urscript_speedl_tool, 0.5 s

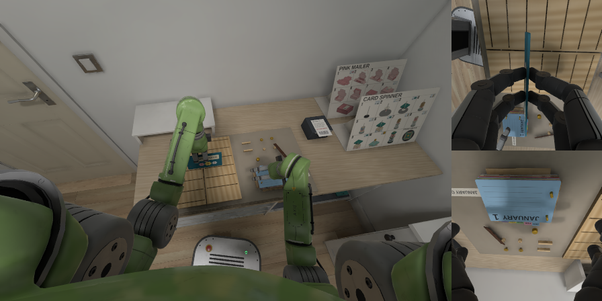R 209 722 330, 0 92 38, -98 6 -17, 126, tips 18 -90 136, 18 91 135, -18 91 135, -18 -91 136. L -99 633 352, 1 100 -4, -15 4 99, 0, tips 18 6 146, 18 -6 146, -18 -6 146, -18 6 146. Base. Camera 855, 0 86 52, 100 0 0

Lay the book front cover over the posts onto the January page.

speedl(in_tool([-0.055, 0.069, -0.076, 0.11, -0.66, -0.03]), a=5) # right
rq_move(0) # right
set_thumb([0.000, 0.000, 0.000]) # right
set_index([0.000, 0.000, 0.000]) # right
set_middle([0.000, 0.000, 0.000]) # right
set_ring([0.000, 0.000, 0.000]) # right
speedl(in_tool([-0.222, 0.015, -0.010, 0.51, -0.14, 0.07]), a=5) # left
rq_move(255) # left
set_thumb([0.000, 0.000, 0.000]) # left
set_index([0.000, 0.000, 0.000]) # left
set_middle([0.000, 0.000, 0.000]) # left
set_ring([0.000, 0.000, 0.000]) # left
set_base([0.000, 0.000, 0.000])
